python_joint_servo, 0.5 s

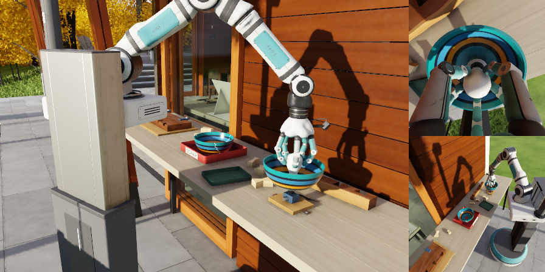R joints 62 46 91 0 43 129, 338 -518 164, 0 1 -100, -98 20 0, 49, tips 0 -32 147, 31 -10 147, 20 26 147, -19 27 147, -31 -10 147. Torso joints 862. Base. Camera -669 -878 547, 78 57 -28, 59 -81 1
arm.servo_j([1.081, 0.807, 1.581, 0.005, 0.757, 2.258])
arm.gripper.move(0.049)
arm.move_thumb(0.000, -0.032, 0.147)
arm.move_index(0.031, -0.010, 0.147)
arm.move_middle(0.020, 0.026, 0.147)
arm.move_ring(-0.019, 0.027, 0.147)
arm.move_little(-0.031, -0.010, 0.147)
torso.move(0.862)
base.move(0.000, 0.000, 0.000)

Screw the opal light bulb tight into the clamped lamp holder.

arm.servo_j([1.080, 0.804, 1.585, 0.002, 0.753, 2.514])
arm.gripper.move(0.035)
arm.move_thumb(0.000, -0.020, 0.142)
arm.move_index(0.015, -0.005, 0.140)
arm.move_middle(0.010, 0.014, 0.141)
arm.move_ring(-0.010, 0.012, 0.140)
arm.move_little(-0.015, -0.005, 0.140)
